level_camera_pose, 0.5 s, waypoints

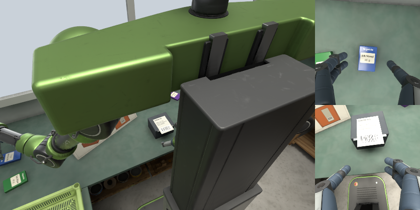R 75 800 587, -29 77 57, 91 3 42, 79, tips 0 -49 145, 12 47 147, -12 48 146. L -771 793 530, -24 97 -10, -39 0 92, 92, tips 0 55 145, 12 -54 146, -12 -54 147. Base. Camera 1685, 0 68 73, 100 0 0
R519700397471577557591503542079t500500500i500500500m500500500 L307698383476597490461500592092t500500500i500500500m500500500 B500500500

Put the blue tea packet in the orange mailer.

Rm500500501 L308712384476597490462500592080t500491500i500508500m500506500 B500501500
